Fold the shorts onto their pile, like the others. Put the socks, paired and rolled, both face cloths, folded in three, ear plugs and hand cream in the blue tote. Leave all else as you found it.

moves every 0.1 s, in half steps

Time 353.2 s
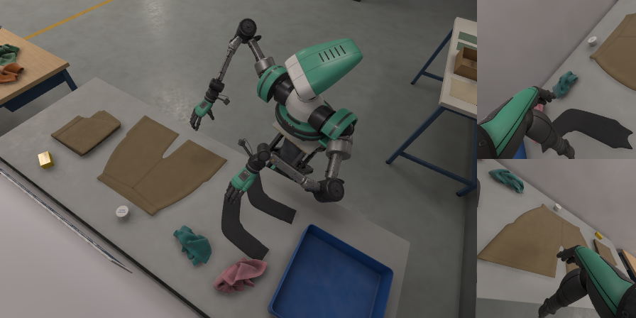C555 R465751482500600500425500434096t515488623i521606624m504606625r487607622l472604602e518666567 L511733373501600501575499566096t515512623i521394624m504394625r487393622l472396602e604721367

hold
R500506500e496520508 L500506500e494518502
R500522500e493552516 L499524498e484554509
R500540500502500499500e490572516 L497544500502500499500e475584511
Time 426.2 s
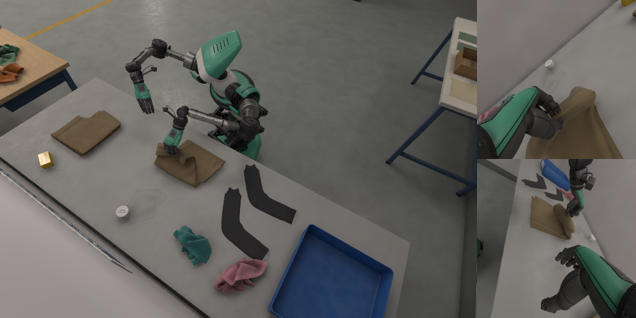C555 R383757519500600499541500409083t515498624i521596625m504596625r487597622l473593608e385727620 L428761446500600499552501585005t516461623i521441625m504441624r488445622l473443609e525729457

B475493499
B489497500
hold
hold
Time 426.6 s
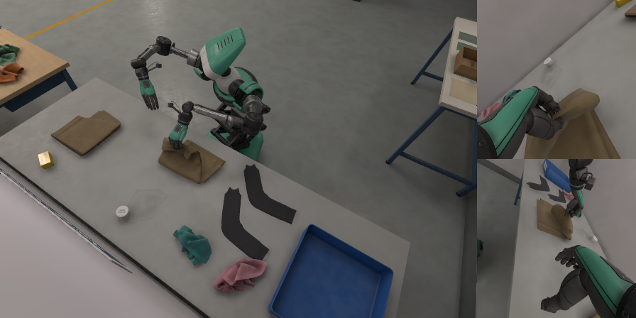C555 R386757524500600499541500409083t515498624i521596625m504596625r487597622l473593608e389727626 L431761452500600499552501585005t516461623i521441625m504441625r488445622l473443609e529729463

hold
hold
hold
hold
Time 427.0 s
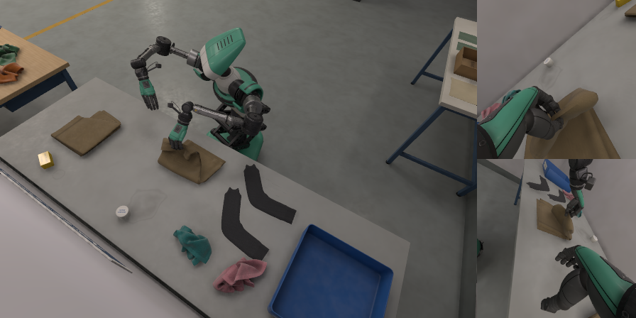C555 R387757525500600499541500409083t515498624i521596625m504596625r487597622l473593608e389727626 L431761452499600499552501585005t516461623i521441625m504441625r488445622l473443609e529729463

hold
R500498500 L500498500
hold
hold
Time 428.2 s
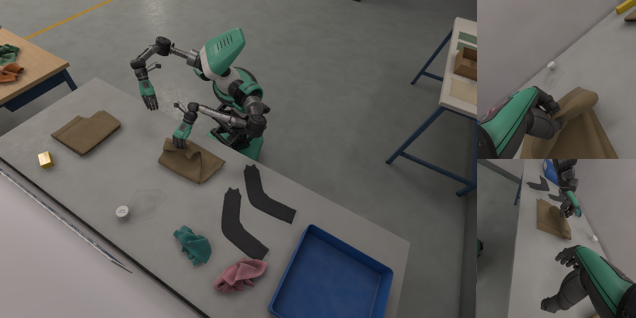C555 R386757524500600500541500409083t515498624i521596625m504596625r487597622l473593608e389727625 L434765456491599486552516584005t516461623i521441625m504441625r488445622l473443609e534731462

L514522522484500509500
L512520521485500510500
L512520521485500510500
L512522521486498509500
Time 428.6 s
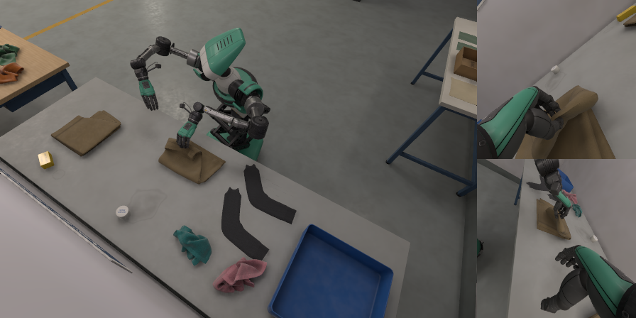C555 R386757524500600500541500409083t515498624i521596625m504596625r487597622l473593608e389727625 L436770460485596475550530582005t516460623i521441625m504441625r488445622l473443609e537734462

L511524519484498509500
L511524519484500509500e506508498
L513524518484500509500e504504499
L513524518485500510500
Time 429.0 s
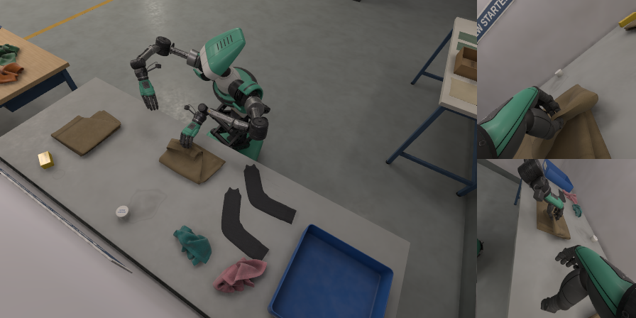C555 R386757524500600500541500409083t515498624i521596625m504596625r487597622l473593608e389727625 L439775463478590463547543577005t516460623i521441625m504441625r488445622l473443609e538735462

L509522516486500509500
L509520514488500507500
L506514510490500506500
L505512509493500504500
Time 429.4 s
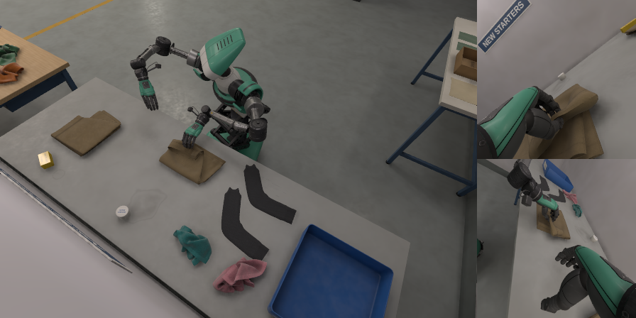C555 R386757524500600500541500409083t515498624i521596625m504596625r487597622l473593608e389727625 L440779466473586456544552573004t516460623i521441625m504441625r488445622l473443609e537738461

L502506506
hold
L501498502500500500500
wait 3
L500498500502500499500t500494498i500505498r500499500l500499500
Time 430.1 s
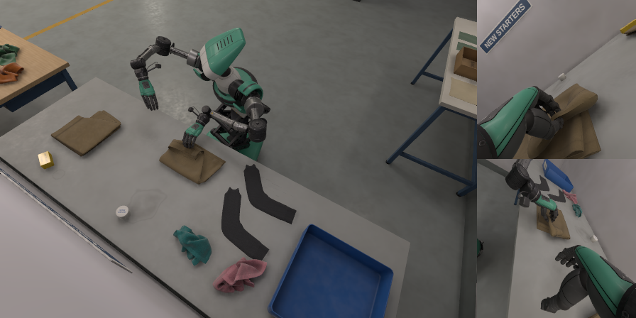C555 R386757524500600500541500409083t515498624i521596625m504596625r487597622l473593608e389727625 L440780466473585455544552573005t516460623i521441625m504441625r488445622l473443609e537738461

L500498500503500497500t500501500i500501499m501500500r500496500l499496500
L500496500506500498500t499507501i500497500m500497500r500493500l500494500
L500494500507500496500t499510502i500495501m500494501r500492500l500491500
L502494499507500496500t499509502m500496501l500494500
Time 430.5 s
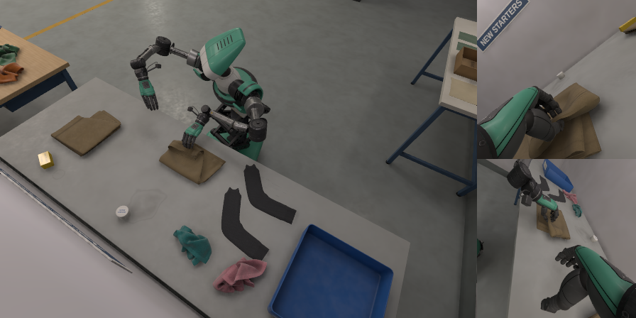C555 R386757524500600500541500409083t515498624i521596625m504596625r487597622l473593608e389727625 L440779466475587458545549575014t515467624i521438625m504438625r488439622l473437609e537738461

L500496497507500496500t500508501i500494501m500495501r500494500l500493500
L499496498509500495500t500502500i500498500m500499500r500498500l500498500
L499494498509500492500t500504500i500495500m500495500r500494500l500495500
L500494500509500492500t500500499i500500499m500499500r500499500l500499500
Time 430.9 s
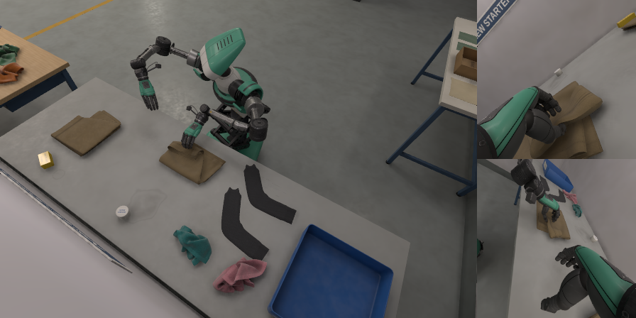C555 R386757524500600500541500409083t515498624i521596625m504596625r487597622l473593608e389727625 L440779466478591464547542578025t515473625i521433626m504434625r488433622l472431609e538737461

L500494500510500494500t500506500i500494500m500494500r500494500l500494500
L499494498510500494500t500501500i500499500m500499500r500499500l500499500
L500494497510500494500t500506500i500494500m500494500r500494500l500494500
L500492497510500494500t500502500i500498500m500498500r500498500l500498500
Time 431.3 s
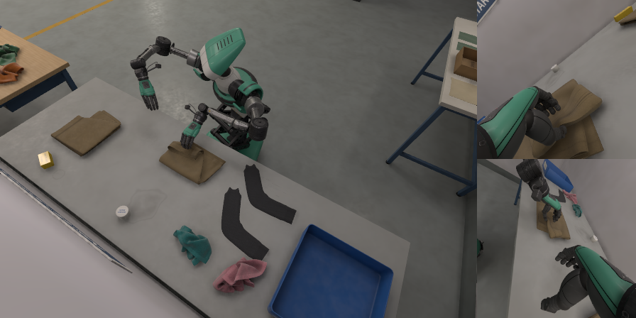C555 R386757524500600500541500409083t515498624i521596625m504596625r487597622l473593608e389727625 L440778466483594471549533581033t515477625i521429625m504429626r488429622l472427609e538736462

L500492497510500494500t500507500i500493500m500493500r500493500l500493500
L499492498510500494500t500502500i500499500m500498500r500499500l500499500
L497492497512500493500t500506500i500494500m500494500r500494500l500494500e496488501
L496490495514500491500t500501500i500499500m500499500r500499500l500499500e496488501
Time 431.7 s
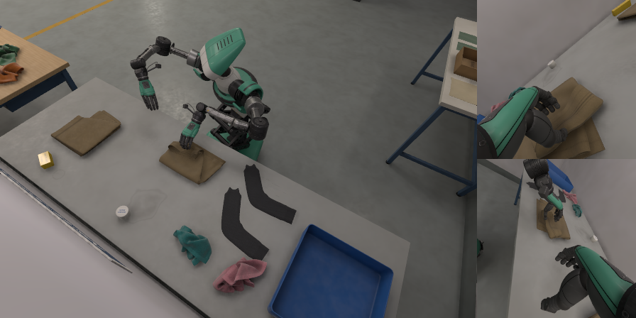C555 R386757524500600500541500409083t515498624i521596625m504596625r487597622l473593608e389727625 L440776466488597479550524583044t515482625i521424625m504424626r488424622l472422610e538735462

L496488493514500491500t500507500i500493500m500494500r500493500l500494500e496492501
L495488491515500493500t500502500i500499500m500499500r500498500l500499500e494494500
L495488491516500491500t500506500i500494500m500494500r500494500l500494500e492494499
L495490491515500490500t500502500i500499500m500498500r500499500l500498500e490494501
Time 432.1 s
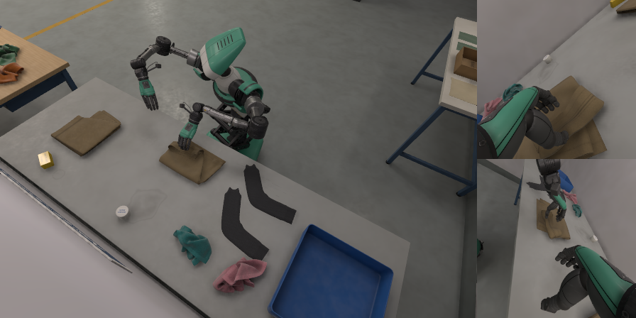C555 R386757524500600500541500409083t515498624i521596625m504596625r487597622l473593608e389727626 L439774465494599491551511585053t515487625i521419626m504419626r488418622l472416610e536733462

Re501498502 L494490490515500490500t500507500i500493500m500493500r500494500l500494499e490492501
L494492490516500491500t500502500i500498500m500498500r500498500l500499499e488492502
L494494490516500491500t500506500i500493500m500494500r500493500l501497499
L494492490514500491500t500503500i500497500m500497500r500497500l500497500
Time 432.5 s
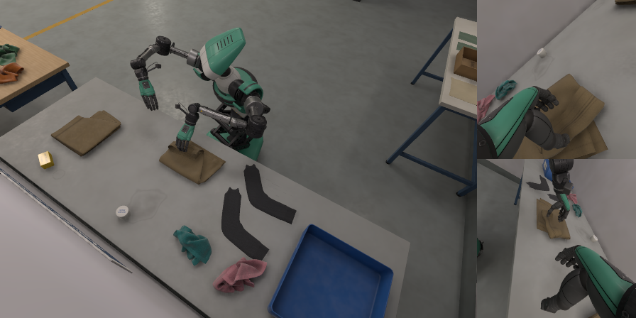C555 R386757524500600500541500409083t515498624i521596625m504596625r487597622l473593608e389726626 L438772463501600503552497586063t515492625i521414626m504414626r487413622l472413609e534732462

L494498487515500490500t500508500i500493500m500492500r500492500l500493498
L493500485516500491500t500503500i500498500m500497500r500497500l500499500
L491500484516500491500t500507500i500493500m500493500r500493499l500494498
L490498482517500489500t500504500i500496500m500496500r500497499l500497499
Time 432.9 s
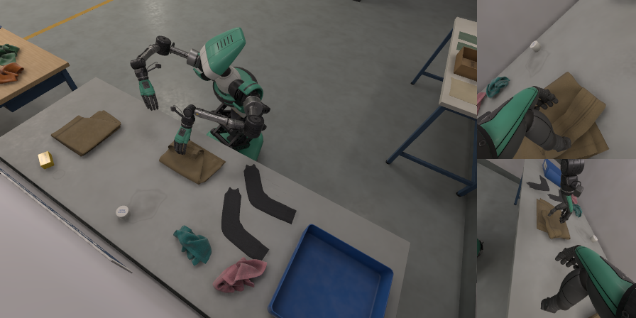C555 R386757524500600500541500409083t515498624i521596625m504596625r487597622l473593608e389726626 L437772460509599515551483584077t514499625i521408626m504407626r487407622l472407608e530732462

L489498483517500489500t501507500i500493500m500493500r500494500l500494497
L489500483514500491500t501504500i500496500m500496500
L494500487510500494500t500505500i500496500m500495500r500495500l500495498
L496500493507500496500l500498499
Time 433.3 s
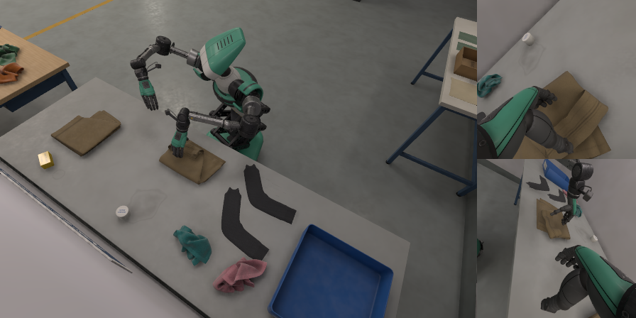C555 R386757524500600500541500409083t515498624i521596625m504596625r487597622l473593608e389726626 L435772457516595525549470582091t515506625i521400626m504400626r487400622l472401605e525732462

L497506497
L500514500m500500499l500499500
L500522500l500500501
L502526499l500499500
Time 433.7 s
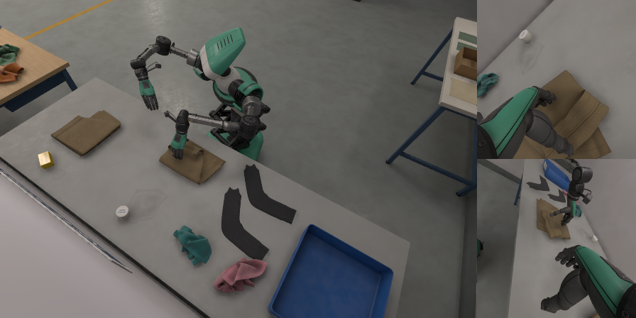C555 R386757524500600500541500409083t515498624i521596625m504596625r487597622l473593608e389726626 L434775457516595527549469581094t515508624i521399626m504399625r487399622l472399604e524733462

L502524499
L501520502
L501512502
hold
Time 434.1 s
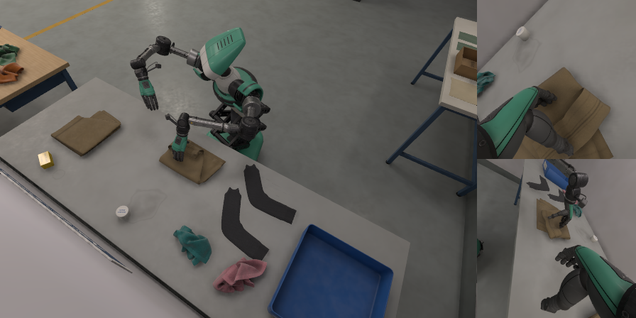C555 R386757524500600500541500409083t515498624i521596625m504596625r487597622l473593608e389726626 L434779457516595526549469581094t515508624i521399626m504399625r487399622l472399604e525735462

hold
hold
L504498507
L506500513
L510500518e508492501
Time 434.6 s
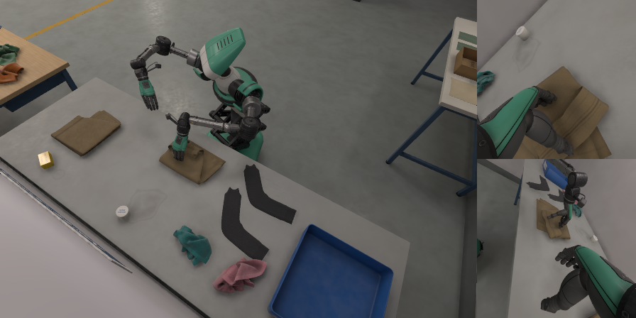C555 R386757524500600500541500409083t515498624i521596625m504596625r487597622l473593608e389726626 L435779458516595526549469581094t515508624i521399626m504399625r487399622l472399604e526735462

L514500520
L515500524
L516500526
L518500527
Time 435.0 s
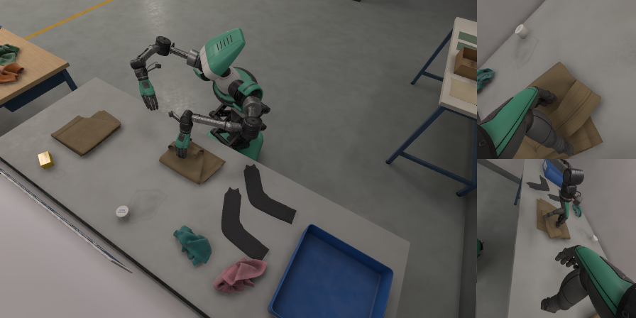C555 R386757524500600500541500409083t515498624i521596625m504596625r487597622l473593608e389727626 L438780463516595526549469582094t515508624i521399626m504399625r487399622l472399604e528734462

L518500527
L515498527
L515498527
L515498527
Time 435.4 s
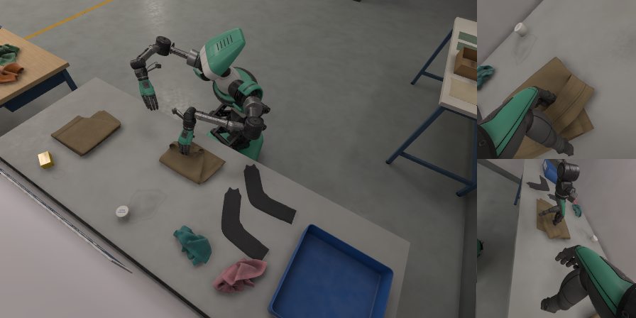C555 R386757524500600500541500409083t515498624i521596625m504596625r487597622l473593608e389727626 L441780469516595526549469582094t515508624i521399626m504399625r487399622l472399604e531734462

L518498527
L519498529
L517498530
L517498530
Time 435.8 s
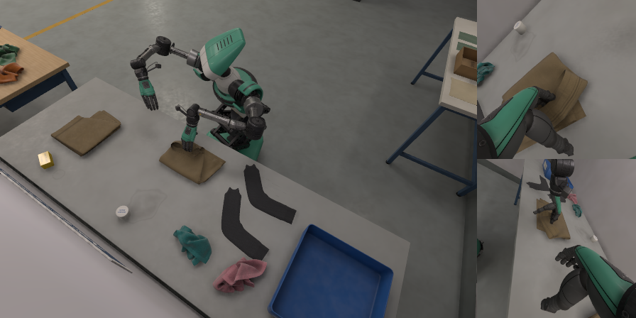C555 R386757524500600500541500409083t515498624i521596625m504596625r487597622l473593608e389727625 L445779475516595526549469582094t515508624i521399626m504399625r487398621l472399604e533734462

L517498530i500500499e508492501
L517498530
L518500527
L518500527
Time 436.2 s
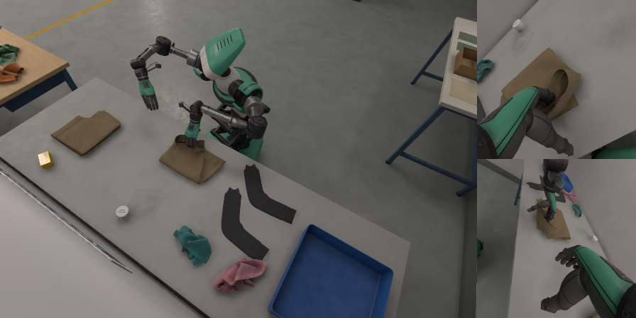C555 R386757524500600500541500409083t515498624i521596625m504596625r487597622l473593608e389727625 L449779481516595526549469581094t515508624i521399625m504399625r487398621l472399604e536734462

L516500528
L517500530i500500501
L519500529
L519502529
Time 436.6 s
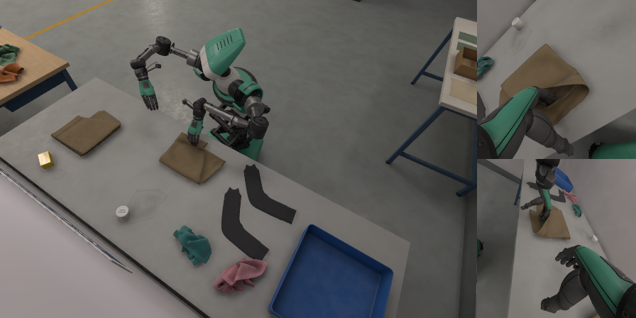C555 R386757524500600500541500409083t515498624i521596625m504596625r487597622l473593608e389727625 L453779487516595526549469582095t515508624i521398625m504399625r487398621l472399604e537734462

L517502530
L516502528
L515502524
L512502521
